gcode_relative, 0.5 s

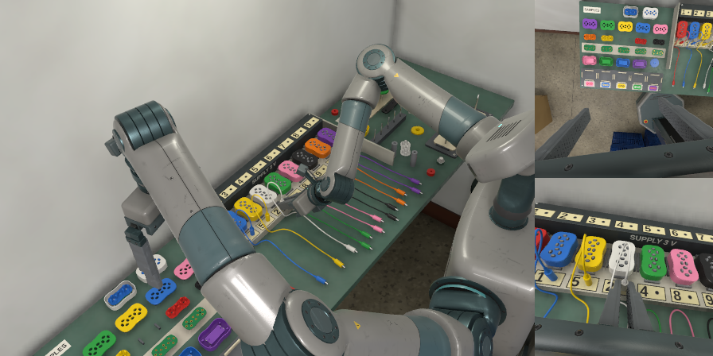R 631 -169 43, 69 -16 -70, -22 -98 0, 11. L 524 380 521, 0 0 -100, 0 -100 0, 128. Base. Camera 68 801 1264, 38 -60 -70, -88 -48 -7

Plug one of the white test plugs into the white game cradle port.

T1 G91 G1 X-0.1 Y0.5 Z0.4 A-0.1 B-0.4 C0.0 S24.5
T2 G91 G1 X-0.6 Y-0.2 Z0.3
